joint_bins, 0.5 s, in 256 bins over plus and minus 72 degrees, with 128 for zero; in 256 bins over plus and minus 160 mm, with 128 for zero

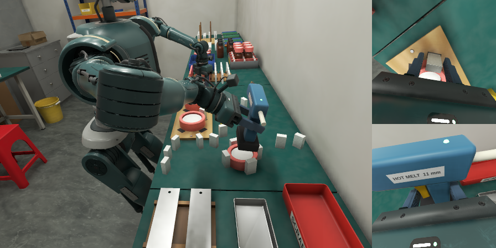R joints 106 55 -125 138 17 -73 -75, 476 -203 176, 87 -1 -50, -1 -100 0, 58. L joints 70 96 -91 122 -100 70 -107, 303 423 43, 2 -1 -100, 70 -71 2, 46. Torso joints 372. Base. Camera 351 -745 513, -12 84 -52, 99 9 -8

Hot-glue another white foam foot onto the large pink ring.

132 152 133 131 136 124 116 129 154 120 128 135 140 150 144 107 128 128 128 128
